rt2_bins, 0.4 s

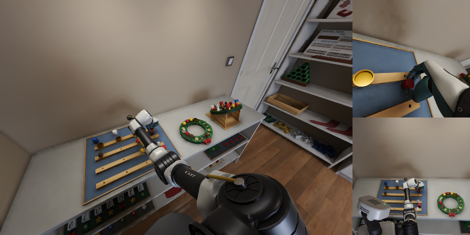R 647 -340 865, 0 0 -100, 67 -74 0, 22, tips 15 27 124, 24 64 125, 6 64 125, -10 40 62, -21 39 56. Base. Camera 72 -61 1473, 58 -53 -63, -66 -75 2

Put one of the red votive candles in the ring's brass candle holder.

0 125 120 166 128 128 128 236 128 128 128 128 128 128 128 128 128 128 128 126 128 128 127 128 128 128
